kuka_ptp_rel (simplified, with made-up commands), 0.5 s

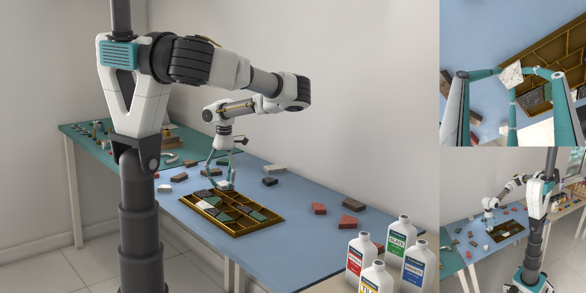R joints 72 20 -108 103 67 -72 -101, 471 28 40, 0 0 -100, -98 -20 0, 50, tips 0 -33 199, 26 14 199, -27 15 199. Torso joints 490. Base. Camera -891 -990 752, 75 58 -31, 61 -79 0

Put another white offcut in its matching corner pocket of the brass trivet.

PTP_REL {A1 -0.63, A2 -0.25, A3 -0.29, A4 -0.80, A5 -0.51, A6 0.50, A7 -0.20}
GRIP(35.1)
SET_index({index_x 0.5, index_y 1.1, index_z 0.1})
